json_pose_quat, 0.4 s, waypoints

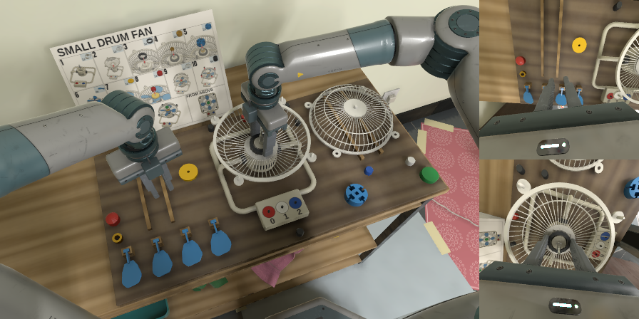R 600 24 115, 0 0 -100, -99 -14 0, 55. L 539 289 150, 0 0 -100, 21 -98 0, 24. Base. Camera 149 220 849, 49 -15 -86, -33 -94 -2
{"right": {"position": [0.600, 0.024, 0.115], "rotation": [0.001, -0.755, 0.656, 0.000], "gripper": 0.055}, "left": {"position": [0.539, 0.289, 0.150], "rotation": [0.001, 0.994, 0.108, 0.000], "gripper": 0.024}, "base": [0.000, 0.000, 0.000]}

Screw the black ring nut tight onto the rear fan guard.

{"right": {"position": [0.599, 0.023, 0.115], "rotation": [0.000, -0.732, 0.681, -0.001], "gripper": 0.045}, "left": {"rotation": [0.000, 0.994, 0.108, 0.002]}}
